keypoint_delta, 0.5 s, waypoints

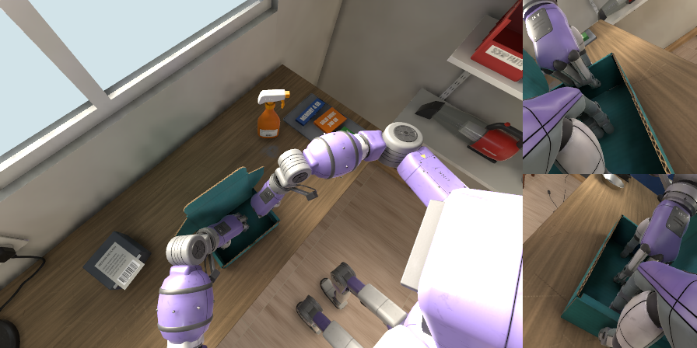R 31 740 196, 8 99 7, -82 11 -57, 0, tips 14 38 122, 17 56 122, 7 45 61, -10 43 56. L -74 760 116, 3 100 -2, -69 1 -72, 59, tips 14 -11 124, 21 -83 125, 3 -86 125, -12 -85 121. Base. Camera 1577, 1 92 40, 100 -1 0

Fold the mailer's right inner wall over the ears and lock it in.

R510514508484504487484501487t500500500i501500500m500500500r500500500 L498507499499501495505501502t501501500i500499500m501502500r500500500 B500500500
